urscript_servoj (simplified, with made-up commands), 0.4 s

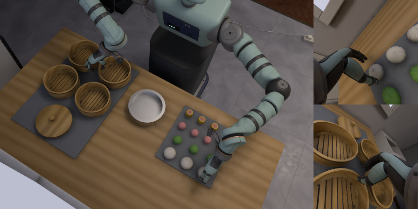R joints 134 70 -109 125 -137 106 -88, 520 -216 889, 0 0 -100, 70 -71 0, 28, tips 13 19 104, 18 60 105, 3 60 106. L joints 80 83 -56 85 96 -67 44, 667 401 862, 0 0 -100, -100 0 0, 62, tips 13 -2 105, 18 -76 106, 4 -77 105. Torso joints 110. Base. Camera 1006 289 1916, -41 -17 -89, -50 86 7
right: servoj([2.3443, 1.2256, -1.9013, 2.1867, -2.3880, 1.8534, -1.5387])
right: rq_move(168)
right: set_thumb([0.013, 0.019, 0.104])
right: set_index([0.018, 0.060, 0.105])
right: set_middle([0.003, 0.060, 0.106])
left: servoj([1.3977, 1.4449, -0.9757, 1.4756, 1.6828, -1.1685, 0.7656])
left: rq_move(60)
left: set_thumb([0.013, -0.002, 0.105])
left: set_index([0.018, -0.076, 0.106])
left: set_middle([0.004, -0.077, 0.105])
set_torso([0.110])
set_base([0.000, 0.000, 0.0000])

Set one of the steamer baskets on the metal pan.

right: servoj([2.3110, 1.2132, -1.9081, 2.1960, -2.4135, 1.8383, -1.5001])
right: rq_move(167)
left: servoj([1.3982, 1.4441, -0.9757, 1.4745, 1.6830, -1.1690, 0.7650])
left: rq_move(58)
left: set_index([0.018, -0.076, 0.105])
set_base([0.000, 0.000, -0.0001])
